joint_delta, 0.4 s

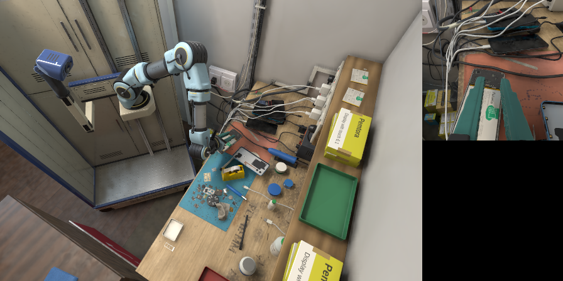R joints 32 52 -38 113 -92 -90 -159, 565 -436 72, 72 49 -50, 56 -83 -1, 22. Torso joints 590. Camera 317 -1052 970, 14 56 -82, 96 -28 -3

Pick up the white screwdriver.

R512498430436445536571500 T499
